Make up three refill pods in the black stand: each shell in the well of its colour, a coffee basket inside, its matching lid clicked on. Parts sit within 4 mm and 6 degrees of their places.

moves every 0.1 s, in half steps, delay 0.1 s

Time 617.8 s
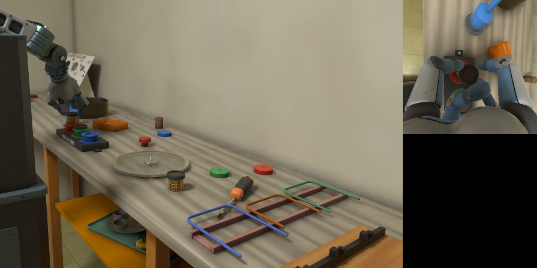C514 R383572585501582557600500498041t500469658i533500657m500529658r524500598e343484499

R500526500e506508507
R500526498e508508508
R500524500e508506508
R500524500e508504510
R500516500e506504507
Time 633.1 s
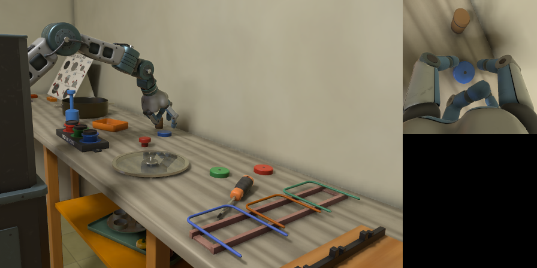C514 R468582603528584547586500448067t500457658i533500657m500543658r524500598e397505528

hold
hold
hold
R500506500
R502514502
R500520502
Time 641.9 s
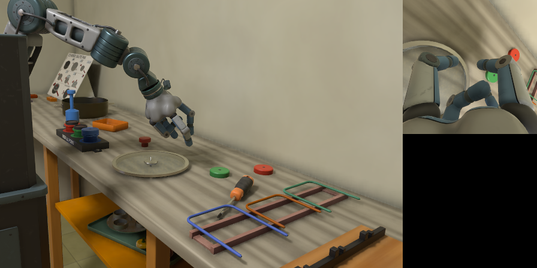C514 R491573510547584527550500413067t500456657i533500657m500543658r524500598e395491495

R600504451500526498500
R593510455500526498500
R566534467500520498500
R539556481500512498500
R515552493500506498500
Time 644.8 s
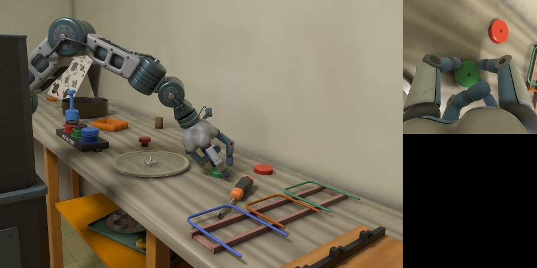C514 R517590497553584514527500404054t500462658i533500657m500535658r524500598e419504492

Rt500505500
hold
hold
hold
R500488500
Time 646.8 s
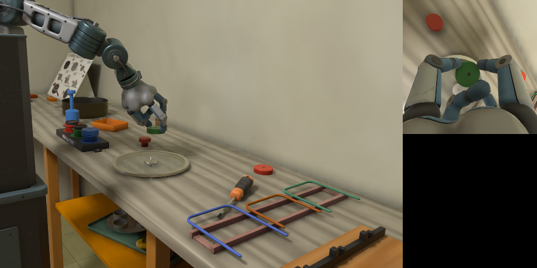C514 R465567527538583540572500431052t500463659i533500657m500534658r524500598e378486497

R404500556500472500500
R404500558498472502500
R406502558498472502500
R404500558500472502500
R404500556500472502500
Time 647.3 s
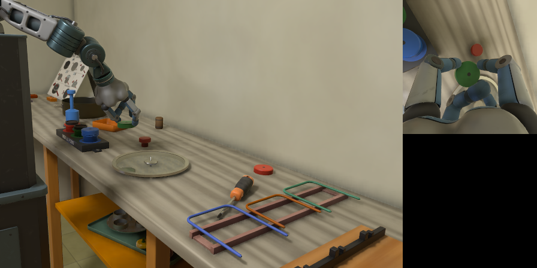C514 R439568543527584548588499452052t500463659i533500657m500534658r524500598e361484499

R406500556500472500500
R406500558500472500500
R404500558500472502500
R404502556500472502500
R408506555500472500500
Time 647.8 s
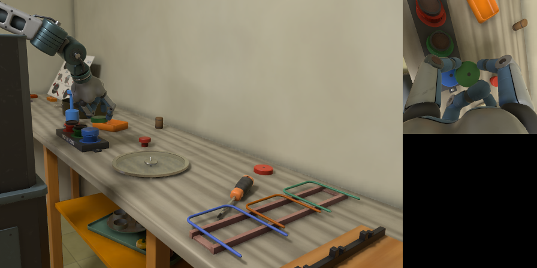C514 R413568558514584553597500475052t500463659i533500657m500534658r524500598e348483497

R417512549500474500500
R431518542500480502500
R459522526500488502500
R482522510500494500500
R498514500
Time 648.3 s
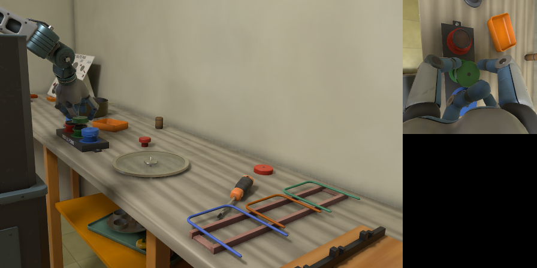C514 R396572568504584554600500493052t500463659i533500657m500534658r524500598e344483496

hold
R502500500
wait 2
R502504500
R502508502
R502512502
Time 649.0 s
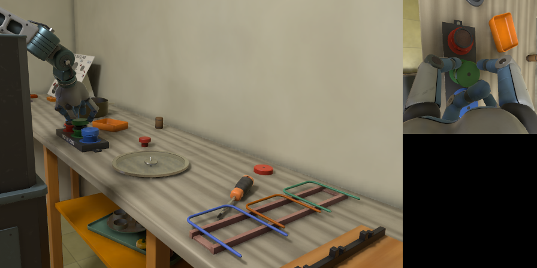C514 R396573568504584554600500493052t500463659i533500657m500534658r524500598e345483497

R500514500
R500516500
R500516500
hold
hold
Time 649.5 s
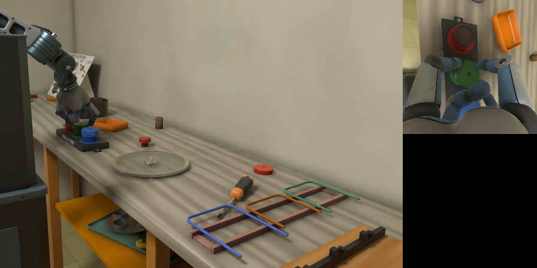C514 R396577568504584554600500493052t500463659i533500657m500535658r524500598e347483498

hold
hold
Rt500490500m500510500
Rt500484499m500509499
Rt500483499m500508499
Rt500498499m500506500
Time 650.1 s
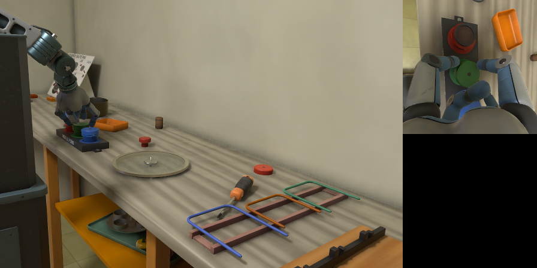C514 R396577568504584554600500493067t500455659i533500657m500540657r524500598e347483498

Rt500506500m500502501
Rt500509500m500500501
hold
hold
Rm500499500
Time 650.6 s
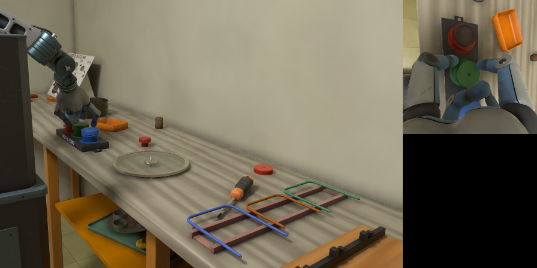C514 R396577568504584554600500493069t500456658i533500657m500544658r524500598e347483498

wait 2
R502488500
R507476496500502500500
R534468486500508500500
R562470474502514500500
R586478465502518500500
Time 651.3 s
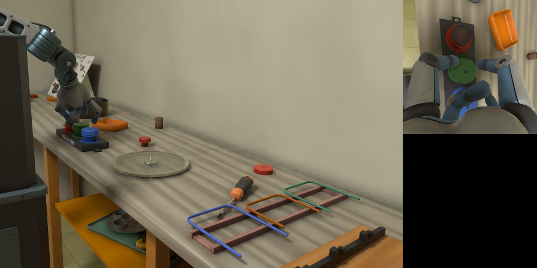C514 R399573567505584554600500491068t500456658i533500657m500543658r524500598e346483497

R598488460500520500500
R604496459500520500500
R602498459500520500500
R602500459500520500500
R601500457500522500500
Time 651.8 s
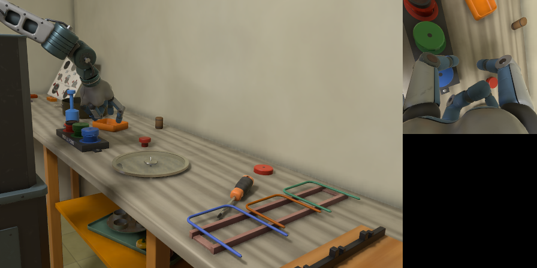C514 R425570557515583553596500474068t500456658i533500657m500543658r524500598e358484500

R602500459500522500500
R602500459500522500500
R602500459502522498500
R602500459502522498500e560516495
R602500459500522498500e560520495
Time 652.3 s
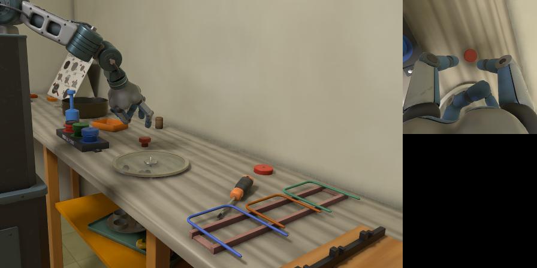C514 R452570546525583549589500455068t500456658i533500657m500543658r524500598e375486500

R602500459500520500500
R602500459502520500500
R602500459502522498500
R600498460500522498500
R602498459500522498500
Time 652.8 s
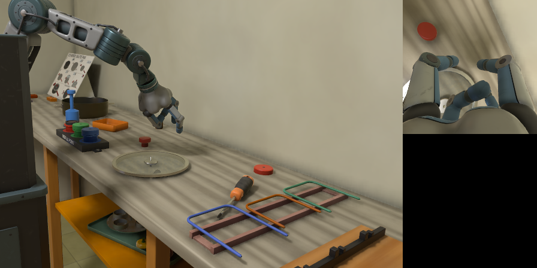C514 R480570535534583544579501439068t500456658i533500657m500543658r524500598e393491498

R604500459500522498500
R602500459502522498500
R600500460502520498500
R602500459500520498500
R602498459500522498500
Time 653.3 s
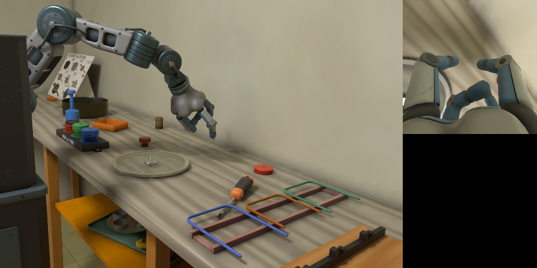C514 R507570524542583537566500425068t500456658i533500657m500543658r524500598e412498495

R602498461502522498500
R602500461502522498500
R602506459500522498500
R600516462500520498500
R592530463502518498500
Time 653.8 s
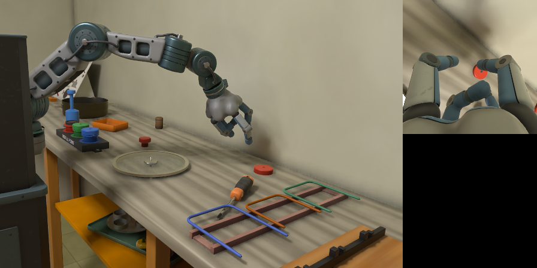C514 R535570513548583527549500413068t500456658i533500657m500543658r524500598e433507491

R570548472502516498500
R544558484500512498500
R520550496
R508534498
R500516500
